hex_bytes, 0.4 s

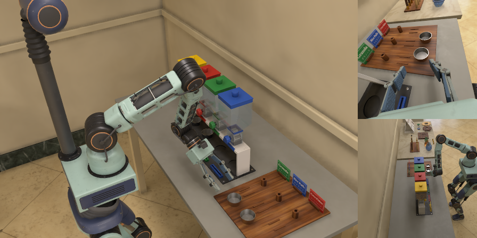R 93 1130 1176, 55 65 -52, -68 -2 -73, 74. Base. Camera 1945, -4 57 82, 100 8 0

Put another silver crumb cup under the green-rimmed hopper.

9028B893772E7F48DC6F4800800800
